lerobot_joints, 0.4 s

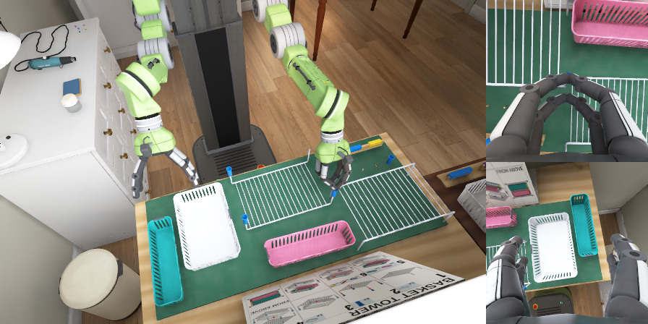R joints 7 -18 85 51 33 -104 122, 611 -264 256, 53 -6 -85, -12 -99 0, 126, tips 18 -74 147, 18 74 147, -18 74 147, -18 -74 147. L joints 0 4 59 32 25 -86 115, 665 196 108, 40 0 -92, 0 -100 0, 0, tips 19 6 146, 18 -4 145, -18 -5 147, -18 5 147. Torso joints 707. Base. Camera 1053 -143 870, -58 11 -80, 28 96 -8
{"right_j1.pos": 7.2, "right_j2.pos": -18.3, "right_j3.pos": 84.8, "right_j4.pos": 51.1, "right_j5.pos": 32.6, "right_j6.pos": -103.6, "right_j7.pos": 122.5, "right_grip.pos": 100, "right_thumb_x.pos": 18.4, "right_thumb_y.pos": -73.9, "right_thumb_z.pos": 146.7, "right_index_x.pos": 18.4, "right_index_y.pos": 73.7, "right_index_z.pos": 146.7, "right_middle_x.pos": -18.4, "right_middle_y.pos": 73.8, "right_middle_z.pos": 146.7, "right_ring_x.pos": -18.4, "right_ring_y.pos": -73.7, "right_ring_z.pos": 146.7, "left_j1.pos": -0.1, "left_j2.pos": 4.3, "left_j3.pos": 59.2, "left_j4.pos": 32.4, "left_j5.pos": 25.0, "left_j6.pos": -86.0, "left_j7.pos": 115.2, "left_grip.pos": 0, "left_thumb_x.pos": 18.9, "left_thumb_y.pos": 6.1, "left_thumb_z.pos": 145.9, "left_index_x.pos": 18.4, "left_index_y.pos": -3.6, "left_index_z.pos": 145.2, "left_middle_x.pos": -18.4, "left_middle_y.pos": -5.5, "left_middle_z.pos": 147.0, "left_ring_x.pos": -18.4, "left_ring_y.pos": 4.8, "left_ring_z.pos": 147.0, "t1.pos": 706.9, "forward.pos": 0.0, "left.pos": 0.0, "turn_left.pos": 0.0}

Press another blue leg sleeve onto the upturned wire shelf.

{"right_j1.pos": 7.2, "right_j2.pos": -18.7, "right_j3.pos": 85.1, "right_j4.pos": 51.5, "right_j5.pos": 32.7, "right_j6.pos": -103.8, "right_j7.pos": 122.6, "right_grip.pos": 100, "right_thumb_x.pos": 18.4, "right_thumb_y.pos": -73.8, "right_thumb_z.pos": 146.7, "right_index_x.pos": 18.4, "right_index_y.pos": 73.6, "right_index_z.pos": 146.7, "right_middle_x.pos": -18.4, "right_middle_y.pos": 73.6, "right_middle_z.pos": 146.7, "right_ring_x.pos": -18.4, "right_ring_y.pos": -73.6, "right_ring_z.pos": 146.7, "left_j1.pos": 0.1, "left_j2.pos": 5.3, "left_j3.pos": 59.8, "left_j4.pos": 31.1, "left_j5.pos": 26.2, "left_j6.pos": -88.7, "left_j7.pos": 116.0, "left_grip.pos": 0, "left_thumb_x.pos": 18.7, "left_thumb_y.pos": -6.3, "left_thumb_z.pos": 140.6, "left_index_x.pos": 18.4, "left_index_y.pos": 15.6, "left_index_z.pos": 136.0, "left_middle_x.pos": -18.4, "left_middle_y.pos": 15.7, "left_middle_z.pos": 136.2, "left_ring_x.pos": -18.4, "left_ring_y.pos": -16.7, "left_ring_z.pos": 135.4, "t1.pos": 706.9, "forward.pos": 0.1, "left.pos": 0.0, "turn_left.pos": 0.0}
